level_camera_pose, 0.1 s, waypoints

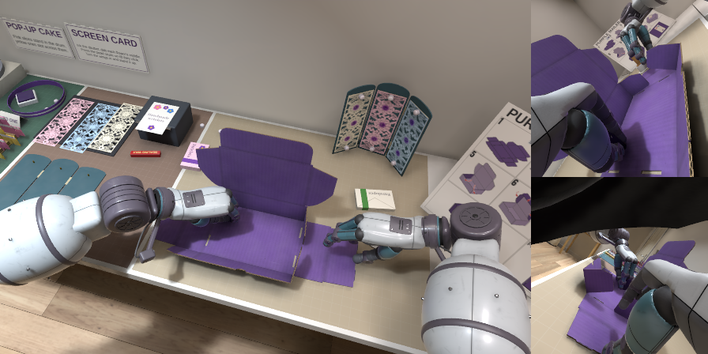R 191 702 379, -46 87 15, -85 -49 21, 40, tips 22 14 154, 22 96 155, 8 54 93. L -65 723 467, 32 89 31, -89 40 -22, 0, tips 15 -51 151, 26 -68 156, 9 -56 78. Base. Camera 745, 2 77 63, 100 -3 0
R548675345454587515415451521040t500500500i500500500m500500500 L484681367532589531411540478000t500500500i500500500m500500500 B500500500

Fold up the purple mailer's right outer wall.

R547672345459586531417450527024t499510499 L484685368532590530411539478000t508489497i502518493
